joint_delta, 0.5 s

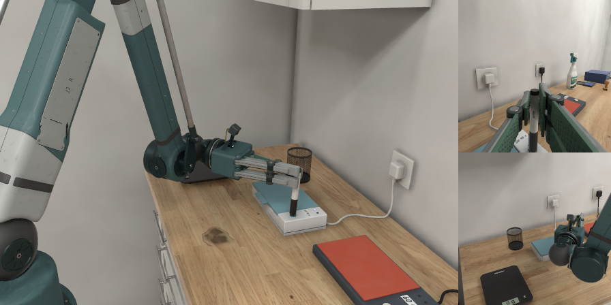R joints -42 34 163 -88 87 -90, 683 179 169, 70 -71 -4, -71 -70 0, 15. Torso joints 172. Camera 225 -733 656, 28 88 -39, 95 -30 0

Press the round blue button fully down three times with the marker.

R502427418543469485485
